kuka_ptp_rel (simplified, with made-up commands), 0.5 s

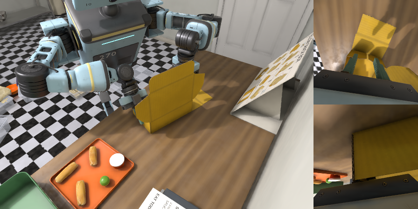R joints 130 29 -105 118 -131 78 -84, 556 -89 27, 64 2 -77, -3 100 -1, 6. L joints 125 34 -79 100 93 -102 -15, 521 147 96, 0 0 -100, 99 15 0, 47. Torso joints 298. Base. Camera 1070 -312 642, -63 36 -69, 53 85 -4

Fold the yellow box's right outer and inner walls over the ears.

R: PTP_REL {A1 0.40, A2 0.19, A3 0.24, A4 0.34, A5 0.17, A6 0.12, A7 -0.17}
R: GRIP(6.2)
L: PTP_REL {A1 0.32, A2 11.99, A3 -0.99, A4 5.27, A5 0.85, A6 1.28, A7 32.54}
L: GRIP(13.6)
SET_torso({t1 -3.2})
